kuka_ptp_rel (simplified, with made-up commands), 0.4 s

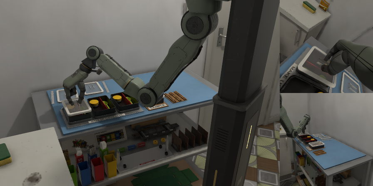R joints -9 24 98 29 -97 -44, 620 201 919, 0 0 -100, 45 89 0, 8, tips 19 36 148, 21 73 151, 9 54 76, -14 51 68. Torso joints 643. Base. Camera -414 986 1599, 55 -70 -45, -78 -62 1

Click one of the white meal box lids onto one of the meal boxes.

PTP_REL {A1 -0.08, A2 -0.84, A3 -0.96, A4 -0.28, A5 1.63, A6 -0.55}
GRIP(0.0)
